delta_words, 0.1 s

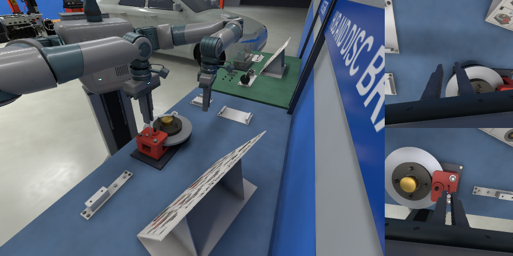R -160 396 555, 0 100 0, -47 0 -88, 10. L 73 429 706, 0 100 0, -30 0 -95, 29. Base. Camera 607, 1 62 79, 100 -2 0

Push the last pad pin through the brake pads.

R right 1 down 3 away 2 close 10 L right 0 tipaway 0 close 1 B500500500
